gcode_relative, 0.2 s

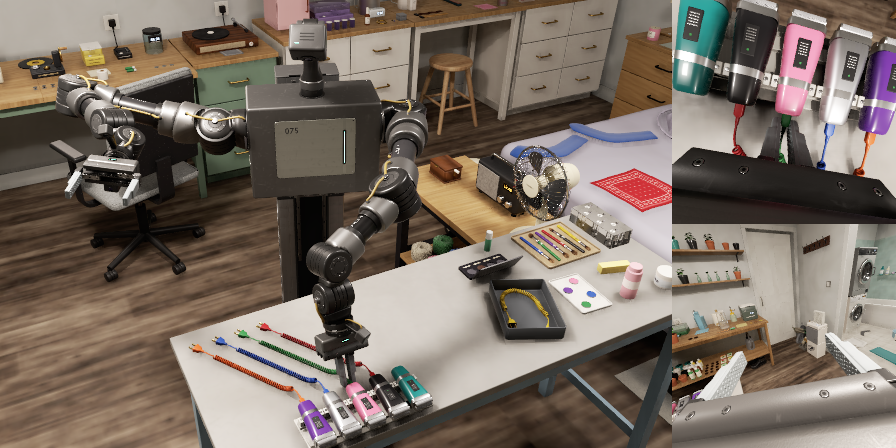R 460 -499 438, 98 -17 -7, -16 -98 13, 110. L 665 13 31, 33 11 -94, 33 -94 0, 11. Camera 1745 -154 1159, -83 11 -54, 13 99 0

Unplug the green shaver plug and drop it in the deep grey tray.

T2 G91 G1 X0.0 Y0.0 Z0.0 A0.0 B0.0 C0.0 S0.0
